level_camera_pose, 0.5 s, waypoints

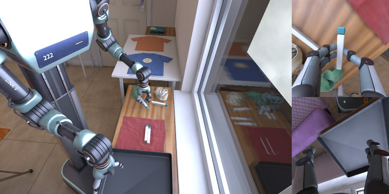R -149 704 286, 0 100 0, 52 0 85, 126, tips 0 -75 146, 12 74 147, -12 74 147. L -8 788 840, 0 100 0, -88 0 -47, 12, tips 0 14 145, 12 -15 147, -12 -15 147. Base. Camera 846, 1 66 75, 100 -1 0
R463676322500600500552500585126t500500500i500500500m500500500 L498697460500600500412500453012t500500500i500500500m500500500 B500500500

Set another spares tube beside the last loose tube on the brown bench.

L514698459500600500445500417000t500491496i500507498m500507498
